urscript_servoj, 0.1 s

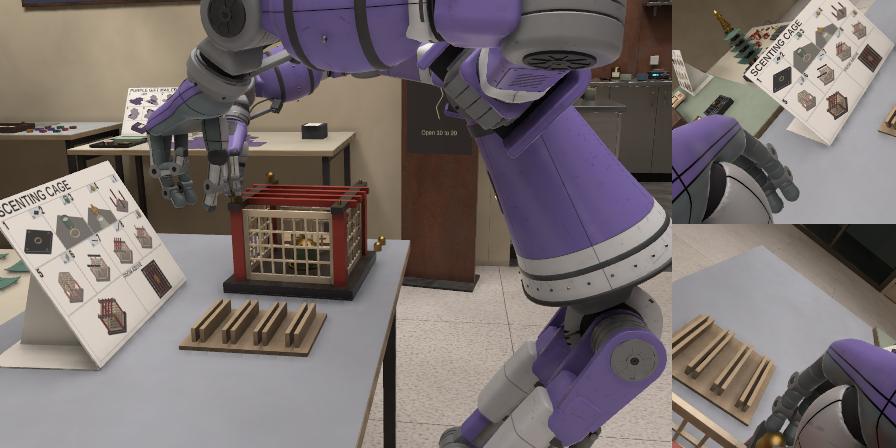R joints 127 47 -115 79 140 -60 -75, 537 -178 212, 0 2 -100, 0 100 2, 9, tips 16 34 124, 24 59 125, 7 58 125, -10 43 56. L joints 69 108 -38 119 111 -53 -10, 396 381 322, 0 0 -100, -91 42 0, 24, tips 15 -27 125, 24 -66 125, 6 -66 125, -10 -40 66. Torso joints 432. Base. Camera 109 1093 481, 17 -95 -25, -99 -17 -2
servoj([2.2213, 0.8116, -2.0067, 1.3827, 2.4371, -1.0552, -1.3144]) # right
rq_move(230) # right
set_thumb([0.016, 0.034, 0.124]) # right
set_index([0.024, 0.059, 0.125]) # right
set_middle([0.007, 0.058, 0.125]) # right
set_ring([-0.010, 0.043, 0.056]) # right
servoj([1.2130, 1.8926, -0.6651, 2.0801, 1.9316, -0.9271, -0.1725]) # left
rq_move(191) # left
set_thumb([0.015, -0.027, 0.125]) # left
set_index([0.024, -0.066, 0.125]) # left
set_middle([0.006, -0.066, 0.125]) # left
set_ring([-0.010, -0.040, 0.066]) # left
set_torso([0.432])
set_base([0.000, 0.000, 0.0000])

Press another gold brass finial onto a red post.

servoj([2.2196, 0.8101, -2.0081, 1.3823, 2.4299, -1.0608, -1.3111]) # right
rq_move(255) # right
set_thumb([0.018, 0.058, 0.115]) # right
set_index([0.022, 0.049, 0.121]) # right
set_middle([0.006, 0.047, 0.120]) # right
servoj([1.2127, 1.8910, -0.6608, 2.0787, 1.9311, -0.9305, -0.1709]) # left
